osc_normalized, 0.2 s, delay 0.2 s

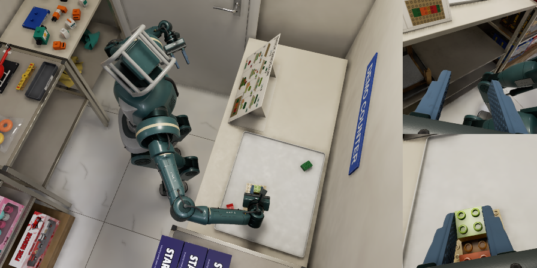R 426 -467 107, 29 71 -64, 93 -38 1, 31. L 220 249 143, 23 -85 -47, -96 -26 0, 46. Base. Camera 170 -853 1741, 4 40 -92, 98 -20 -5

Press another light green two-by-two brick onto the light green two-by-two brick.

[0.000, 0.000, 0.001, 0.000, -0.007, 0.001, 0.20, 0.000, 0.000, 0.000, 0.000, 0.000, 0.000, 0.16, 0.000, 0.000, 0.000]
